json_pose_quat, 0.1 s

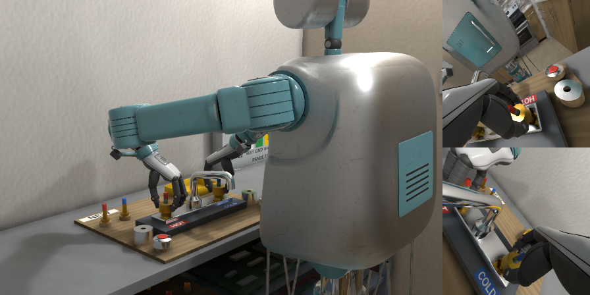R 440 -62 74, 0 0 -100, 97 24 0, 31, tips 15 23 124, 24 68 125, 6 68 125. L 445 141 74, 0 0 -100, 93 37 0, 31, tips 14 -23 124, 24 -69 125, 6 -68 125. Base. Camera -545 1053 546, 64 -73 -23, -75 -66 0
{"right": {"position": [0.440, -0.062, 0.074], "rotation": [0.002, 0.617, 0.787, -0.001], "gripper": 0.031, "thumb": [0.015, 0.023, 0.124], "index": [0.024, 0.068, 0.125], "middle": [0.006, 0.068, 0.125]}, "left": {"position": [0.445, 0.141, 0.074], "rotation": [0.001, -0.561, -0.828, -0.002], "gripper": 0.031, "thumb": [0.014, -0.023, 0.124], "index": [0.024, -0.069, 0.125], "middle": [0.006, -0.068, 0.125]}, "base": [0.000, 0.000, 0.000]}

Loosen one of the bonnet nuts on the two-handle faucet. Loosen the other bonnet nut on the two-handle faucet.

{"right": {"position": [0.439, -0.063, 0.074], "rotation": [-0.003, 0.413, 0.911, -0.004], "gripper": 0.015, "thumb": [0.015, 0.039, 0.120], "index": [0.023, 0.062, 0.123], "middle": [0.006, 0.062, 0.123]}, "left": {"position": [0.444, 0.142, 0.074], "rotation": [-0.003, -0.348, -0.938, -0.001], "gripper": 0.016, "thumb": [0.017, -0.039, 0.121], "index": [0.023, -0.062, 0.124], "middle": [0.006, -0.061, 0.123]}}
